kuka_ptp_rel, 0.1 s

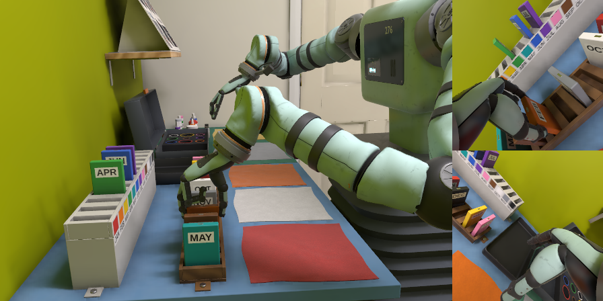R joints 44 67 -37 137 80 -108 104, 415 -215 179, 0 0 -100, 100 0 0, 81, tips 13 -10 103, 18 89 104, 3 90 105. L joints 28 40 -24 113 56 -100 71, 498 224 81, 0 0 -100, -100 0 0, 34, tips 13 -7 105, 13 -70 105, 5 -37 56. Torso joints 280. Base. Camera 480 829 345, -4 -97 -25, -100 5 -3

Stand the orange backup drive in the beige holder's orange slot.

L: PTP_REL {A1 0.19, A2 0.10, A3 0.19, A4 0.18, A5 0.46, A6 -0.46, A7 0.17}
L: GRIP(18.6)
L: SET_middle({middle_x 0.0, middle_y 0.0, middle_z -1.4})
